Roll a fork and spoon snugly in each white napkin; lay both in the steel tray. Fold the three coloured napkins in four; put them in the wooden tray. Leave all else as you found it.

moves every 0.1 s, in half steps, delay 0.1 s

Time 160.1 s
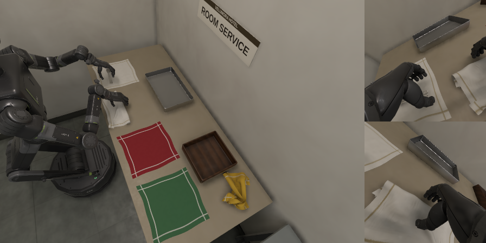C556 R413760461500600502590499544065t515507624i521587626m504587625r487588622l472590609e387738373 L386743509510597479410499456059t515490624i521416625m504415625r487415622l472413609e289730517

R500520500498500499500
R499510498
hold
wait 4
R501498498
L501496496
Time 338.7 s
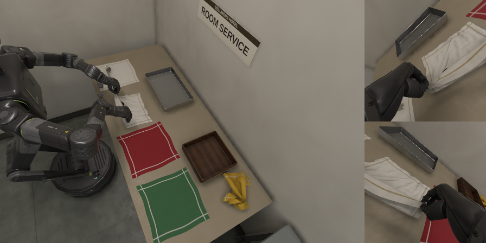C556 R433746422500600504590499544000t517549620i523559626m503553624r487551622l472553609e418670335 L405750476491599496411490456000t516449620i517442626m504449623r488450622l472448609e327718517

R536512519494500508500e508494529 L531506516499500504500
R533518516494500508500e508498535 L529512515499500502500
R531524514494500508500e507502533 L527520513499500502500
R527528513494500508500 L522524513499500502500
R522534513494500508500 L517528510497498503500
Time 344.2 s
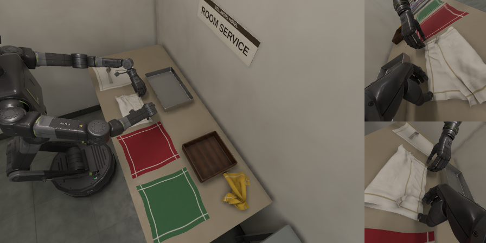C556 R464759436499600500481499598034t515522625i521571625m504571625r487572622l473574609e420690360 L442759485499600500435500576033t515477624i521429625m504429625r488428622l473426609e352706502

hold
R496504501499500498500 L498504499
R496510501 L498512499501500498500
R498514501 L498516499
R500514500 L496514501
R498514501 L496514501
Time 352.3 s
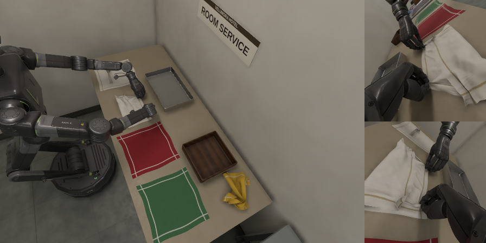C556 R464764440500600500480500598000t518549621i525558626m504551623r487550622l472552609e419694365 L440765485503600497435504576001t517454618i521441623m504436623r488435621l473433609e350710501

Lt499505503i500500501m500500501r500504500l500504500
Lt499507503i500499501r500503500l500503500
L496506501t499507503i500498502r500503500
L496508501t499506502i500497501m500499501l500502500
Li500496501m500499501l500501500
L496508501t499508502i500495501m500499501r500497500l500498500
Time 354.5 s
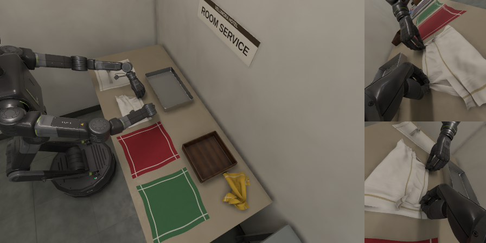C556 R464764440500600500480500598000t518549621i524558626m504551623r487550622l472552609e419694365 L441765484503600496436505576000t515454621i521442624m504445623r488445621l473444609e350710501

Li499515494
hold
Lm500506498
Lr500501500
R497494497499500498500 L494500500502500499500
R493488496501502496500 L491490496503502497500i498516494
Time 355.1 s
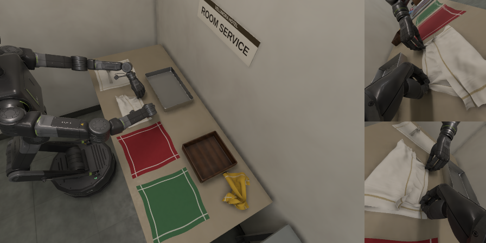C556 R464764440500600500480500598000t518549621i525558626m504551623r487550622l472552609e419694365 L441765484503600496436505576000t515453621i522442624m504444624r488446621l473444609e350710501

R489476497502502493500 L488480495505502495500
R486468495504500493500 L488468493504500493500l500501500
R486460494506500490500 L484464494506500490500t505479489m501506498r500501500
R483458492505500488500 L483462492505500488500
R481458493507500488500 L483460490507500488500
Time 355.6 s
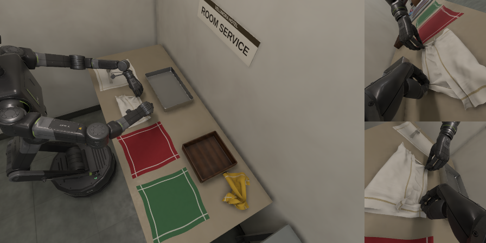C556 R462757438508600503481498598000t518549621i525558626m504551623r487550622l472552609e420691356 L438759482509600501436505577000t514453621i520443625m504444624r488447621l472445609e345712506

R479460491507500488500 L481458491507500488500t505478488i500517493m500507497
R476462490507500488500e498474455 L476462490505500488500l500501500
R472462489505500488500e497472457 L474466488505500488500
R470466488505500488500e495474458 L473468487507500488500m501507497
R467468486507500488500e495478460 L471470485507500488500r500501500
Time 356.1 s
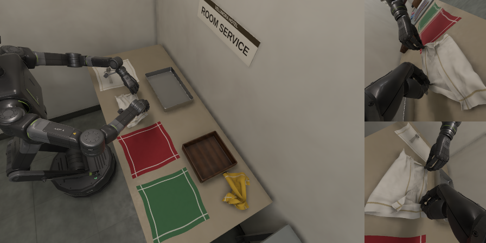C556 R456747436519598509481495598000t518549621i525558626m504551623r487550622l472552609e420684343 L434749480521598507437508577000t514452621i521444625m503444624r488448621l472446609e337713513

R465472485507500488500 L467472484505500488500
R462474483505500488500 L467476484505500488500
R462476481505500488500 L464476483507500488500
R460482482505500488500 L462482481507500488500
R459486480507500488500 L462484481507500488500
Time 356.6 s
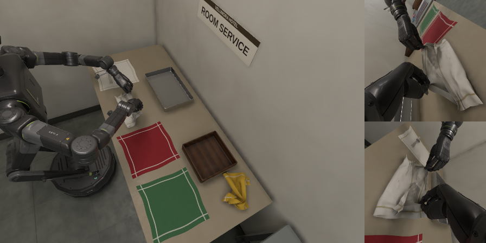C556 R447741432530594514480492598000t518549621i525558626m504552623r487550622l472552609e417678332 L426743476531594513438510578000t514452621i521444625m504444624r488449621l472446609e328715518

R457488481507498488500 L462488481505500488500
R457492481505498488500 L460492482506500490500
R457498481506500490500 L460496482506500490500
R457502481506500490500 L459498480507500488500
R457504481507500488500 L460504482507500488500
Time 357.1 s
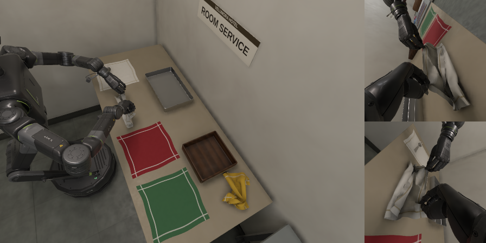C556 R437739427540590519479489597000t518549621i525558626m504552623r487550622l472552609e413678322 L416740471541590518439512578000t514452621i521444625m504444624r488449621l472446609e320718521

R457506481506500486500 L460508482507500488500
R457512481505500486500 L460512482507500488500
R460516482505500488500 L462514481505500488500
R462520483507500488500 L462518483505500488500
R465522485507500488500 L465524485507500488500
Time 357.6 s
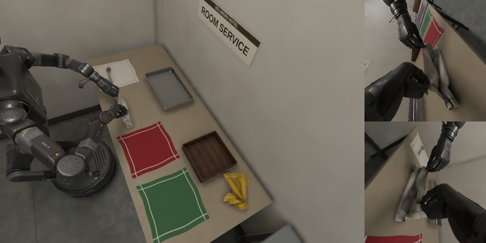C556 R427742422550584524477486596000t518549621i525558626m504552623r487550622l472552609e407684313 L406743466551583523440515579000t514452621i521444625m504444624r488449621l472446609e310723521

R467526484505500486500 L469526484507500488500
R469530486505500486500 L472530487507500488500
R473532487507500488500 L474532488507498488500
R476536488507500488500 L476536490507498488500
R478538489506500486500 L481536491507500488500
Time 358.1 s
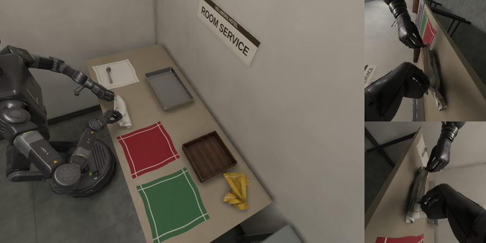C556 R419750418559576528476483596000t518549621i525558626m504552623r487550622l472552609e400694307 L399751463559575528442516579000t514452621i521444625m504444624r488449621l472446609e298729517

R481540493506500486500 L484540494507500488500
R486540494506500486500e476534494 L489542497505500488500
R489538497505500488500r500499500e479530498 L493538498506500490500
R491534498504500491500e479532498 L498532501506500490500
R496526499502500493500 L501524502504500493500
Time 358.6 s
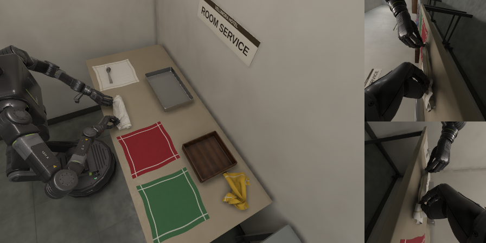C556 R416760416567567532474481595000t518549621i525558626m504552623r487550622l472552609e393703305 L396761461567567532443518581000t514452621i521444625m504444624r488449621l472446609e288735511

R500520500502500493500 L501520502503500495500
R502510501 L502510501
hold
Rt501520489
hold
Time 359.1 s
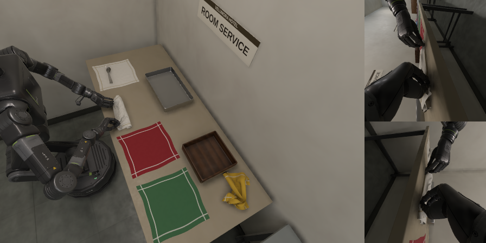C556 R415763416569564533473481594000t518550621i525558626m504549622r487549622l472552609e390708305 L397764462569564533444518581000t514452621i521444625m504444624r488449621l472446609e286737509

hold
hold
hold
R500500500 L502500501
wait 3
Rt501518490i495481492m500498499r500501500 Lt504480490i499515494r500499500
R501498502t499507496i496488495m500502501r500504500l500503500 L501498502t503490496i499509497m500503499r500497500l500497500
Rt498492502i497496498m500508503r500507500l501506500 Lt501506502i499500500m500498500r500493500l500494500
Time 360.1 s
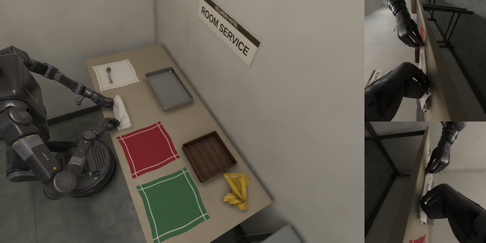C556 R415763416569564533473481594000t517550621i524558626m504549622r487549622l472552609e390708305 L397764462569564533444518581000t514452621i522444625m504444625r488448621l472446609e286737509

Rt499484504i499501499m500510503r500510500l500507500 Lt500513503i499496500m500496500r500492500
Rt499482504m500511503r500507500l500506500 Lt501515503i499496500l500494500
Rt499485503m500508502l500505500 Li500496501m500497501
Rt500496501m500502501 Lt500504501m500499501l500498500
Rt500501500
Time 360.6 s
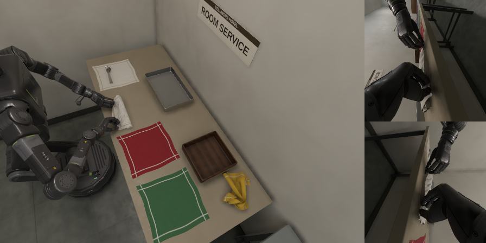C556 R415763416569564533473481594012t515533624i521559625m504560625r487560622l472560609e390708305 L397764462569564533444518581010t515466624i521441625m504440625r488440621l472438609e286737509

Rt500498500i500505500m500503500r500505500l500505500 L500498500t500504500i500496500m500496500r500495500l500495500
R498496501l500505500 L498496501i500495500m500495500
R496492499t500497500 L496494499t500503500i500497500m500497500r500497500l500497500
R493490498t500494500i500506500m500506500r500506500l500506500 L493490498t500506500i500494500m500494500r500494500l500494500
R490486494t500497500i500503500m500503500r500503500l500503500 L490486494t500503500i500497500m500497500r500497500l500497500
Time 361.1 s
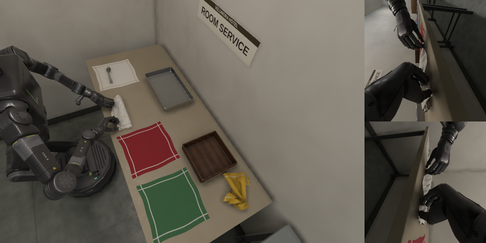C556 R415762416569564533473481594020t515530625i521564625m504564626r487565622l473567609e390707305 L396763462569564533444518581020t515470624i521436626m504436626r488435621l472433609e286737509

R483480492t500494500i500506500m500506500r500506500l500506500 L483480492t500506500i500494500m500494500r500494500l500494500
R483476492501504504500t500498500i500502500m500502500r500502500l500502500 L482476495496496501500t500502500i500498500m500498500r500498500l500498500
R490476494503512510500t500495500i500504500m500505500r500505500l500504500 L487476499491486505500t500505500i500496500m500496500r500496500l500495500
R501478498502520516500t500497500i500502500m500502500r500502500 L497478503485476506500t500503500r500498500l500498500e500516477
R508480500503524520500t500497500i500503500m500503500r500503500l500503500 L502480508482474509500t500503500i500497500m500497500r500497500l500497500e505518474
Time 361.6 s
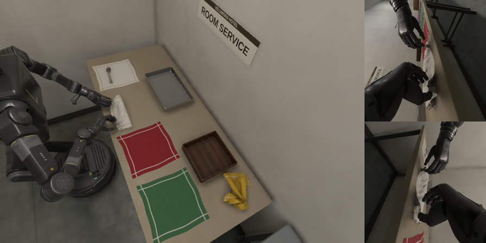C556 R411757414568567530479478595033t515523625i521571625m504571626r487572622l473573609e389705302 L393758460565567535438520576032t515477624i521429626m504429626r488429621l472426610e284737508

R511480501503526520500t500498500 L503480510482474509500t500502500e507518471
R513482503503526518500 L503482512482474509500
R514482505503526518500t500498500i500501500m500501500r500501500l500501500 L503482512484474509500t501502500i500499500m500499500r500499500l500499500
R516484504503526520500 L506484513484474509500
R518486505505526519500i500501500m500501500r500501500l500501500 L508484514483474507500i500499500m500499500r500499500l500499500
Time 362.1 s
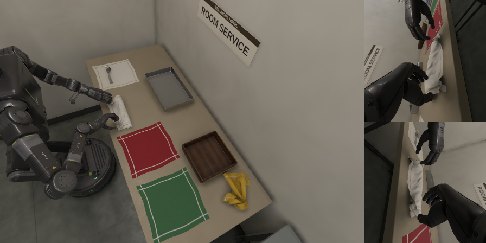C556 R414753414561578517506474596038t514520625i521573625m504573626r487574622l473576609e391706305 L393754463551578537421525555038t515480624i521427626m504427626r488426622l472424610e286742501

R519486507505526517500 L509486516481474507500t500501500
R519488507503526518500i500501500m500501500r500501500l500501500 L509486516482474509500i500499500m500499500r500499500l501499500
R519488509503524520500 L511488518482474509500
R519492509503524520500t501499500i500501500r500501500l500501500 L513490517484474509500t500501500i500499500m500499500r500499500l500499500
R521492509503526518500 L513492517484474509500
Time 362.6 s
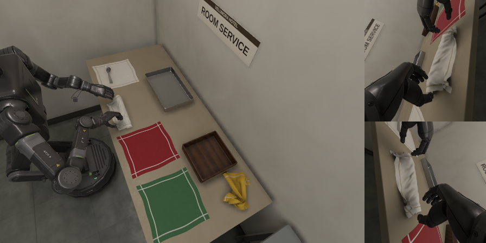C556 R419750415549587508533474591040t514520625i521575625m504575626r487575622l472577610e394708310 L395751467536587533408526530040t515481624i521426626m504426626r488425622l473423610e292746493

R521494509503526518500t500498500m500501500r500501500l500501500 L513492517484474509500t500501500i500499500m500499500r500499500l500499500
R521494509505526519500t500499500e518506526 L511494518482474509500
R519494509505524519500t500499500i500501500r500501500l500501500 L514494519482474509500t500501500i500499500m500499500r500499500l500499500
R521496509503524518500 L514494519484474509500
R522496511503526518500t500499500i500501500m500501500r500501500l500501500 L513496517484474509500t500501500i500499500r500499500l500499500e535500482
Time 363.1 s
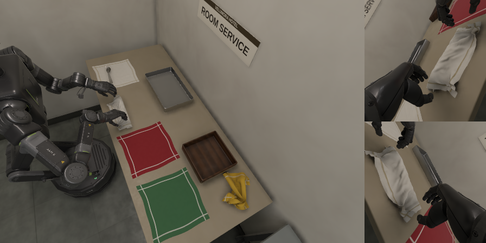C556 R424750416533594501557478579043t515518625i521576625m504575626r487576622l472578610e398711317 L398750471521594525402521504042t515482624i521424626m504424626r488424622l472422610e300749485

R520496511503526518500 L513496517483474507500t500501500e533492499
R519496509503524520500t500499500i500501500r500501500l500501500 L514498519483474507500t500501500m500499500r500499500l500499500e535488513
R519498509503524520500 L514498519482474509500e536486519
R519498509503526518500t500499500i500501500m500501500r500501500l500501500 L513500517482474509500t500501500i500499500r500499500l500499500e536484519
R519498509505526517500 L513498517482474509500e534482520
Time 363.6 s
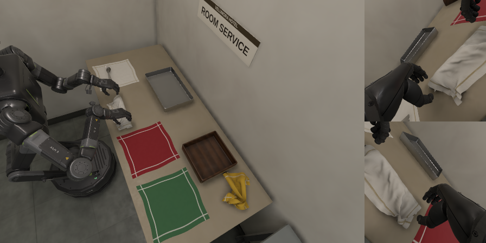C556 R429749419516599499577488563045t515517625i521577625m504576626r487577622l472579610e402713324 L401750475509599513403512477044t515483624i521424626m504423626r487423621l472421610e310747486

R519500507505524517500t500499500i500501500r500501500l500501500 L513498517484476509500t500501500i500499500m500499500r500499500l500499500e529484515
R517498508502520516500t500499500 L511498516485480506500t500501500e525488510
R514498506501518512500t500499500i500501500m500501500r500501500l500501500 L508498512489482505500t500501500i500499500r500499500l500499500e519492507
R510498506502514508500t500499500 L505498509493486504500t500501500e516494504
R505498503502508506500 L504498505495492504500
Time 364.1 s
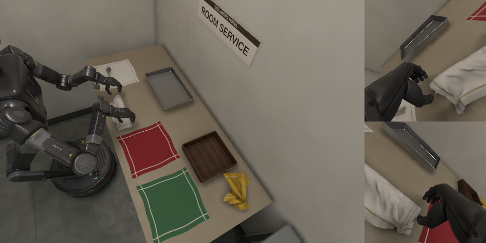C556 R433750420502600500589499546047t515516625i521578625m504578626r487578622l472580610e404715331 L404750478501600501409501458046t515484624i521422626m503422626r487422621l472420610e317743489

hold
L499498502
hold
R498498501
hold
hold
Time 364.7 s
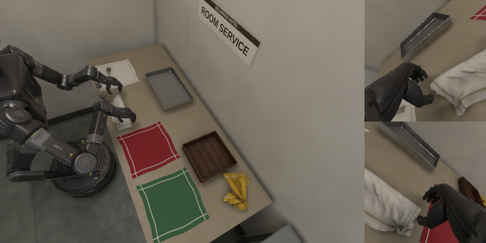C556 R433750421500600500590500545048t515516625i521578625m504578626r487579622l472580610e404715332 L404750479500600500410500456047t515484624i521422626m503422626r487421621l472420610e319743489

L498498499
L496498499
hold
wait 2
R500516500 L502518499
R502534499500502500500 L507536496
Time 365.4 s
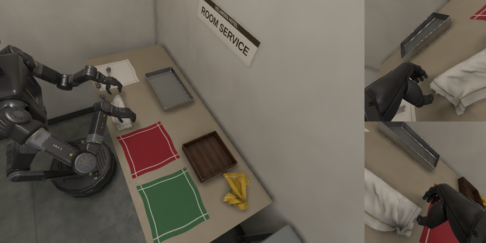C556 R433750421500600500590500545048t515516625i521578625m504578626r487579622l472580610e404715332 L404750479500600500410500456047t515484624i521422626m503422626r487421621l472420610e318743489

R500544500 L507544496499498498500
R500542500 L507542496
R500542500 L505542496
R500540500 L505542496
R500526500 L501526498
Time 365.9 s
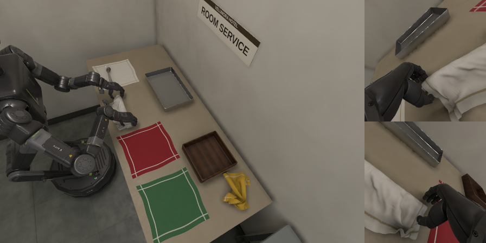C556 R434762420500600500590500544048t515516625i521578625m504578626r487579622l472580610e401719331 L406762477500600499411500455047t515484624i521422626m503422626r487421621l472420610e315745487

hold
hold
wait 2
L499500502
R498500501 L499502502
R498502501 L498502501
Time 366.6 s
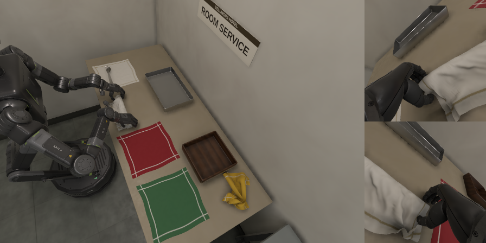C556 R434764420500600500590500544048t515516625i521578625m504578626r487579622l472580610e400720331 L406764477500600500411500455047t515484624i521422626m503422626r487421621l472420610e313746486

R498502501 L498502501
R498502501 L498504501m501499500
Rt500502500i500498500m500498500r500498500l500499500 Lt500498500i500502500m501502500r500502500l500501500
Rt501505499m500498499r500494500l500494500 Lt500494499i500504499r500507500l500507500
Rt501510499i500495500m500497499r500494500 L498504499t501488499i499506499m500504499
R498502501t501516497i499493499m500496499r500495500l500495500 Lt501484498i499508499m500505499r500505500
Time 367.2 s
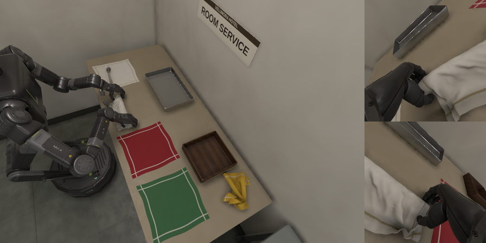C556 R434764420500600500590500544045t515517624i521577625m504577626r487576622l472579610e400720331 L406765477501600500411501455045t515483624i521424626m504423625r487424622l472422610e313746486

Rt501515497i499493499m500495499r500497500l500497500 L498502499t501486497i500508499m500506499r500503500l500503500
Rt501511498i500493499m500495500r500496500l500496500 Lt501486497i500508499m500506499r500504500l500504500
R498500499t500503500i500496500m500496500r500496500l500496500 Lt500496500i500505500m500504500r500505500l500505500
Rt500498501i500498500r500496500l500496500 L498502501t499508503i500499501m500501501r500505500l500505500
R498502501t499496501m500498500r500496500l500496500 Lt499512503i500497501m500500501r500505500l500504500
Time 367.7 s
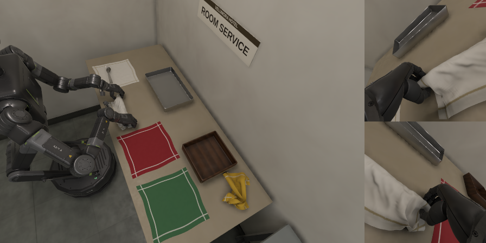C556 R434765420500600500590500544020t516534622i521568624m504570625r487569622l472571610e400720331 L406765477501600500411500455016t516464621i521434624m504431624r487432621l472430610e313746486

Rt499496501r500496500 L496502501t499508502i500498501m500501501r500504500l500504500
R498500501t499496502i500501501
Rt500496502
Rt500496501l500499500
R498502501t500496501i500501500m500500501r500502500l500501500 Li500499500r500498500l500498500
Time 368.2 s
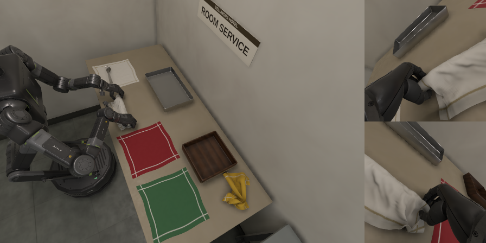C556 R434764420500600500590500544023t515530624i521568625m504569625r487564622l472567610e400720331 L406765477501600500411501455025t515472624i521433625m504432625r487437621l472435610e313746486

Rt500495501i500502500m500501501r500505500l500504500 L496502501t500504500i500498500m500499500r500495500l500495500
Rt500495501m500502501r500506500l500506500 Lt500505500i500497500m500498500r500493500l501492500
Rt500494501m500502500r500505500 L498502501r500494500
R498500501i500501500 Lt500504501i500497500m500498500
Rt500498500i500498500m500498500r500498500l500498500 Lt500500501i500501500m500501500r500501500l500502499
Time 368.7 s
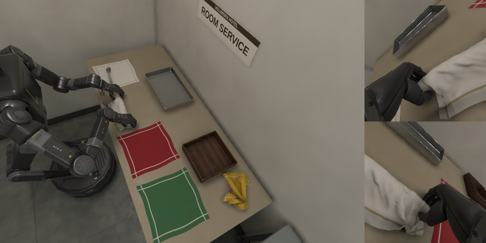C556 R434764420500600500590500544029t515526624i521570625m504570625r487570622l472572610e400720331 L406765477501600499411500455029t515475624i521431625m504431625r487430622l473428610e313746486

Rt500504500i500499500m500498500r500494500l500494500 L498502501t500494500i500503500r500506500l500506500
R498502501t501510498i500496499m500497499 Lt501486497i500507499m500504499
Rt501516497i500494499m500497499 Lt502480495i500510498m500506499r500505500l500505500
R500500500t501516495i500492498m500496498r500498500l500498499 Lt502482494i500509497m500506498r500503500
R500500500t502518494i500490498m500494499r500498500 L498500501t501489496i500507498m500505499r500503500l500503500
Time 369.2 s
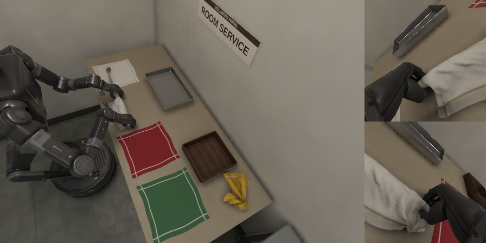C556 R433765420500600500590500544014t516536622i521565624m504567624r487565622l472567610e400720331 L406765477500600499411500455008t516460621i521439624m504435624r487436622l473434609e313746486

Rt501511496r500497500l500498500 Lt500497500i500503500r500503500l500503500
Rt500505499i500496499l500498500 L498500501t499502502i500501501r500503500l500503500
R498500501t500500501i500497500r500497500l500497500 L498500501t499504502i500500501m500500501r500503500l500503500
Rt499497501i500499500m500499500r500497500l500497500 L498502501t499505502m500501501r500503500l500503500
Rt499495502i500500501m500500501 Lt499505502i500499501r500503500l500503500
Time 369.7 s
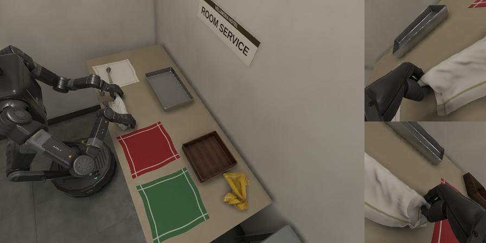C556 R433765420500600500590500544003t516544621i521561624m504562624r487561622l472563609e400720331 L406765477501600500411500455004t516459621i521441624m504438624r487441622l472439609e313746486

R498502501t499494502r500498500l501498500 Lt499505502i500498501m500500501
Rt500496502
Rm500499500l500498500 Lt500504501r500499500l500499500
R498502501t500501500i500499500r500499500 L498502501i500499501m500501501r500497500l500497500
R496502499t501508498i500496499m500497500 Lt500499500i500499500m499500500r500501500l500501500
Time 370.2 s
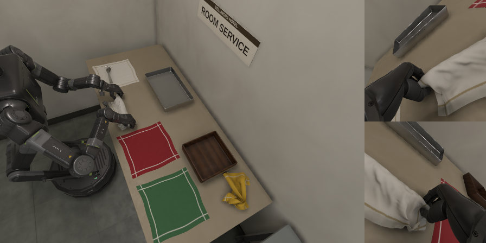C556 R433765420500600500590500544008t516538623i521560625m504562625r487559622l472560609e399720331 L406765477501600500411501455008t515463623i521441624m504439625r487442622l472440609e313746486

Rt501513496i500493498m501496499r500499500l500499500 L496502499t501493498i500502499m500501499
Rt501511496r500499500 Lt501488496i500505498m500502499
Rt501511496i500493498m500496499r500498500l500498500 L498502501t501487495i500506498m500503499
Rt502517492i499489496m500494498 Lt502482492i499510497m500505498
Rt502518492 Lt503479490i499512496m500506498
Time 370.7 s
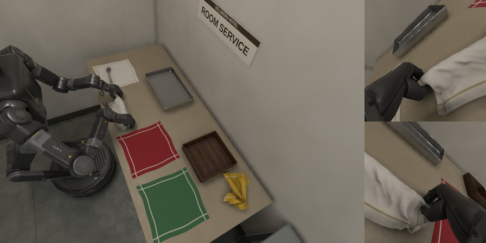C556 R433765420500600500590500544002t516543622i521559624m504559624r487557622l472558609e399720330 L405765477501600500411500455001t516457621i521442624m504441624r487444622l472442609e312746486

R498500501t502517492r500499500 L498502501t503479489i499513495
Rt502520490i500487495m500494497 Lt503478489i500514495m501505498r500501500l500501500
R498502501t503522489i500485495m500493497l500499500 Lt503478489
Rt503523488 L498502501m500505498
Rm501492497r500499500 Lt502477489i499515494r500501500l500501500
R498502501t502524488i498484494 Lm500505498
Rl500499500 L500502500i498516494r500502500l500501500
Rr500499500 Li498517494m501505499l500501500
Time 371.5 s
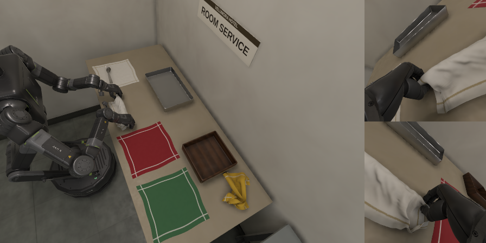C556 R433765420500600501590500544000t517543622i521559625m504558624r487555622l472557609e399720330 L405765477501600500411501455000t517455621i522441625m504444623r487445622l472443609e312746486

Rm500492497
Lt502477488m500506498l500501500
Li498518493r500501500l500501500
Rt503525488
R499500498 L499500502i499518493l500501500
R500494500t503525487i499483493 L499496502502502501500
R500488500498502501500m501491496r500499500l500499500 L499488502
R499482502t503525487i500482493 L500482500501502502500m501506497
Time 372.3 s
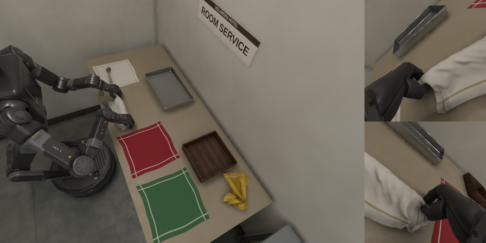C556 R433764420500600500590500544000t516544622i520560625m503558625r487554622l472556609e399720330 L405764476500600500410500456000t517455622i521441626m504445624r487447622l472445609e312746486

R498478501 L500480500t502477488
R498476501 L500478500
R500476500 L498474501
R498472501 L498470501r500501500e514490513
R498470501 L498470501i498519492e514488519
